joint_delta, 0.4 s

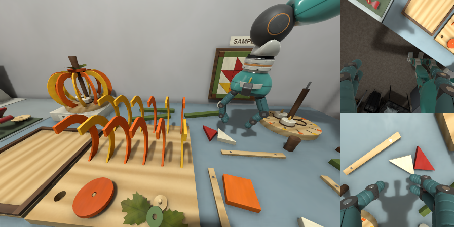R joints 87 91 -98 119 88 -60 16, 375 -357 46, 2 1 -100, 86 51 3, 46, tips 0 -32 145, 12 31 147, -12 31 147. L joints 107 110 -70 124 -61 101 -49, 299 371 317, 1 0 -100, 0 -100 0, 126, tips 0 75 145, 12 -74 147, -12 -74 147. Torso joints 475. Base. Head -25 29. Camera 190 -39 234, 79 -37 -48, -43 -90 0

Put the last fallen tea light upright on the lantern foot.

R495473515524487481223501t500500500i500501500m500500500 B500500500
